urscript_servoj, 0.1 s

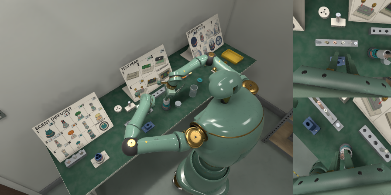R joints 106 10 -92 98 -118 89 3, 459 69 982, 13 23 -96, 87 -50 0, 14. L joints 124 66 -108 128 -122 87 26, 465 263 1004, 34 -7 -94, -21 -98 0, 24. Torso joints 276. Base. Camera -145 656 2090, 50 -35 -79, -63 -78 -6
servoj([1.8516, 0.1726, -1.5984, 1.7154, -2.0582, 1.5551, 0.0547]) # right
rq_move(222) # right
servoj([2.1684, 1.1479, -1.8935, 2.2351, -2.1208, 1.5269, 0.4491]) # left
rq_move(200) # left
set_torso([0.276])
set_base([0.000, 0.000, 0.0000])

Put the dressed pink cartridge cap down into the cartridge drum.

servoj([1.8424, 0.1715, -1.6050, 1.7154, -2.0664, 1.5478, 0.0595]) # right
rq_move(238) # right
set_base([0.000, 0.000, -0.0001])
